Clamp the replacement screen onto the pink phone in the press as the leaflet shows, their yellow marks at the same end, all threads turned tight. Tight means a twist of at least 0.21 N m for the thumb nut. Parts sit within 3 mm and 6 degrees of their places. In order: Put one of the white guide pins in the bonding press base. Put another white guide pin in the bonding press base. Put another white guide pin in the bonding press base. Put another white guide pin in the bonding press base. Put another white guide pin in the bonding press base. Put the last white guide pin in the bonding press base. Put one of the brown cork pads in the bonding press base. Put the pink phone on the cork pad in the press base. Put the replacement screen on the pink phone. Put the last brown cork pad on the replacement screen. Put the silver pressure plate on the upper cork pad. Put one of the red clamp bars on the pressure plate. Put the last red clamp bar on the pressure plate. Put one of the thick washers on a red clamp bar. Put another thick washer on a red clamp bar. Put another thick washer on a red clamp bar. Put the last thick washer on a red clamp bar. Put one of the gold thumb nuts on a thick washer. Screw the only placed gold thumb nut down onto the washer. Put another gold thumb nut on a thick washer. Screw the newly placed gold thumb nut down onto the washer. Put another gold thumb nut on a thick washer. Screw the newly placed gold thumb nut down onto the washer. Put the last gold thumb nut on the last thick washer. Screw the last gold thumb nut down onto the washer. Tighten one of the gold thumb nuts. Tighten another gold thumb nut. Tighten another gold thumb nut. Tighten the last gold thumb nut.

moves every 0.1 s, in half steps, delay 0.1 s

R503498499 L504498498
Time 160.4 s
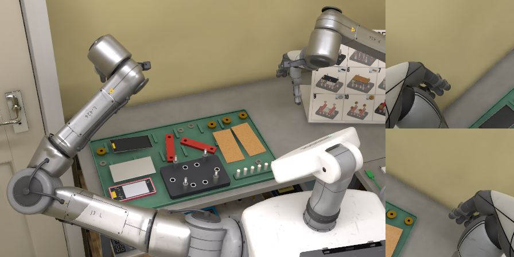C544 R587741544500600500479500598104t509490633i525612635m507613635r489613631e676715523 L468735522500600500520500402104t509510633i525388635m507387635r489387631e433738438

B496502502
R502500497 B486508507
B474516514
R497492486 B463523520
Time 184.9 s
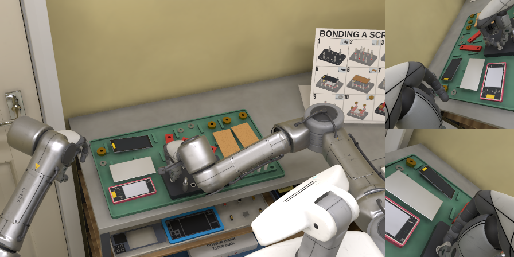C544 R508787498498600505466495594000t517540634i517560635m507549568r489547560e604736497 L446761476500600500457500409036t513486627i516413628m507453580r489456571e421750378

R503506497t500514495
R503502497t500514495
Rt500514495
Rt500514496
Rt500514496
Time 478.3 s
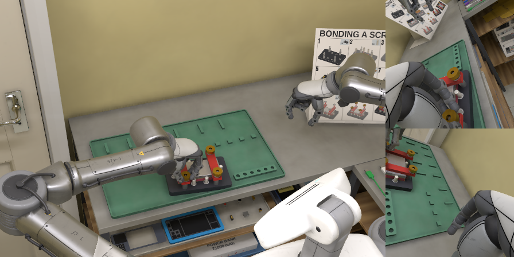C544 R598761533499600500410499543027t514521634i516581635m507547580r489543571e690706469 L518780490501600501418501443016t516466633i525437634m506431636r489455561e433719415

Lt502469487i498513495r500499499
L496496505500508500500t502469487
L495496506500536500500t502468487
L496496505502568501500t502468487
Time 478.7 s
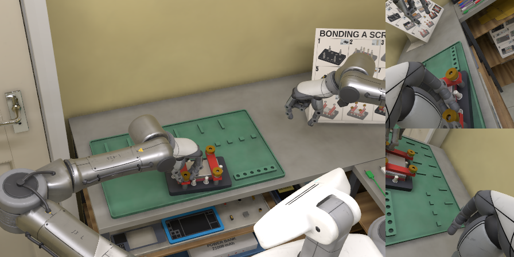C544 R598761533499600500410499543027t514521634i516581635m507547580r489543571e690706469 L517780491501600501415501447017t516466633i526436635m506431636r489454560e434719417

L500496500500558500500t502469487i497515494
L501496498498526499500t501469487i496517494
Lt502468487m500517492
Lt501468486i497517493
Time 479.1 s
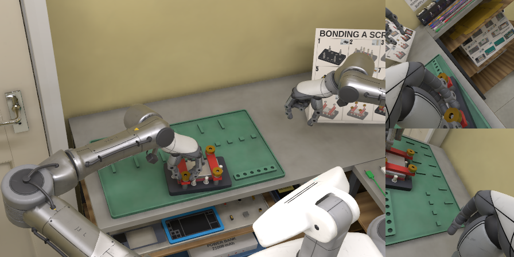C544 R598761533499600500410499543027t514521634i516581635m507547580r489543571e690706468 L517780491502600500403501475017t516466633i526434635m506432635r489454560e436721420

Lt501468486
Lt501468486m499518491
L501496498t501468486i497516494
Lt501468486i496515494
Lt501467486
Lt501467486
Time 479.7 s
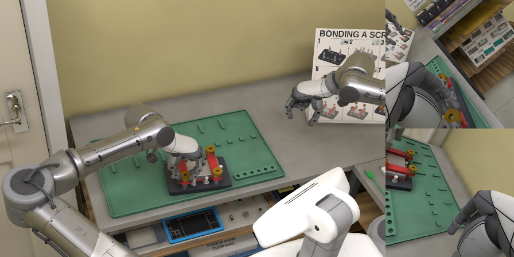C544 R598761533499600500410499543027t514521634i516581635m507547580r489543571e690706468 L517780491501600500403501476017t516467633i525435635m507432635r489454560e436721420

Lt501467486
Lt501467486
Rt499497500i500503500 Lt500479493i499509497m499511495
Rt499494500i500506501 L500494500501498498500t500496499i500502499m500502499
Rt498491500i500509501 L500494500501496498500t500501500i500499500m501500500
Rt498490500i500510500 L500496500502496501500m501499500
Rt498489499i500511499 L501496498502496501500i499499500
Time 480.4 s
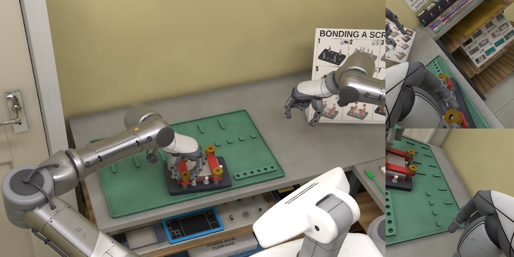C544 R598761533499600500410499543036t513515634i516587636m507547580r489543571e690706468 L517779491502600500403502474021t515469634i526434635m507431635r489454560e436721420

Rt498489499i500511499 L500494497500496500500t500500499m500499500
Rt498489500i500511500 L500492497500496500500t500502500i500496500m500496500
Rt498489500i500510500 L500486497t499506500i500491500m500493500r500502504
Rt498490499i500509499 L497478497t499506500i500491500r500501506
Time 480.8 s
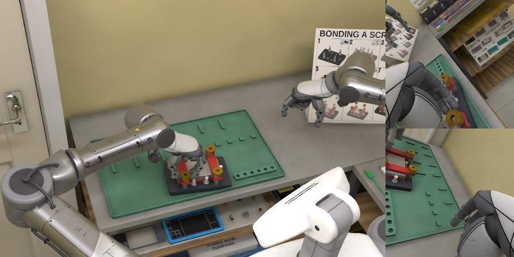C544 R598761533499600500410499543057t511501634i516602635m507547580r489543571e690706468 L517778491501600500404501471025t515471634i525431635m507429636r489454560e436720420

Rt499493499i501507499 L491464495t499503500i500495500r500501506
L475456495r500501506
Rt500498500 L448458491r500501505e483480470
L419466488500498500500t500502500i501497500m500497499e474482456
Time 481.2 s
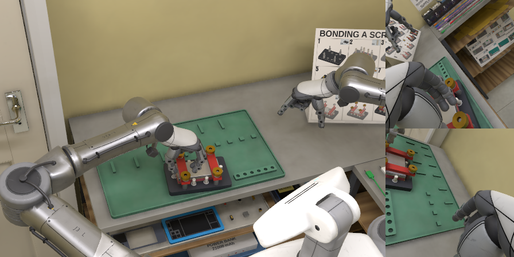C544 R598761533499600500410499543074t509490633i517613634m507547580r489543571e690706468 L514770491501600501404501471037t514476634i525423635m507423636r489456569e434715415

L396476485t499506500i500494500m500493500
L383480484499496502500t499509500i500491500m500490500
L379482484t498510500i500490500m500489500
L379482484499498502500t498511500i500489500m500489500e478498451
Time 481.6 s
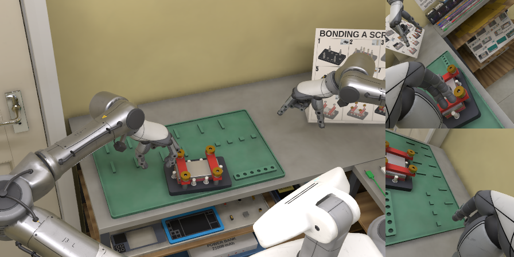C544 R598761533499600500410499543074t509490633i517612634m507547580r489543571e690706468 L494766489501600501405501469048t513481634i525417635m507417635r489456571e428714406

L382484483499498502500t498511500i500489500m500490500e483496458
L393484485499496502500t498511500i500489500m500490500e488496470
L406486488t498511500i500490500m500490500e494494479
L424490489t498510500i500490500m500489500e496498489
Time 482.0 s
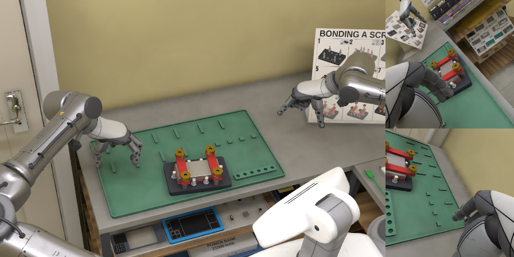C544 R598761533499600500410499543074t509490633i517612634m507547580r489543571e690706468 L466762485501600501406501467080t511497634i526401635m507401635r489456571e423713393

L445492491t498510500i500490500m499489500
L465494495499498504500t499507499i500495500m499492500
L484496497i500496499
Lt500502500m500498500
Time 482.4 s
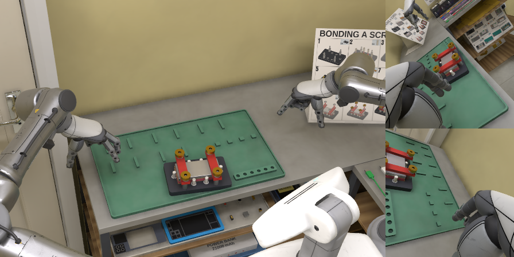C544 R598761533499600500410499543074t509490633i517612634m507547580r489543571e690706468 L455761484500600500406500466104t509509633i526390635m506389635r489456571e423713392

L501498498500500500500
hold
hold
hold
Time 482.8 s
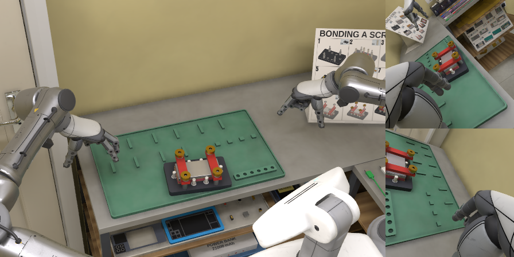C544 R598761533499600500410499543074t509490633i517612634m507547580r489543571e690706468 L455761484500600500406500466104t509510633i526387635m506387636r489456571e423713392

R501498498 L503500497
R503498500
L500500497
hold
hold
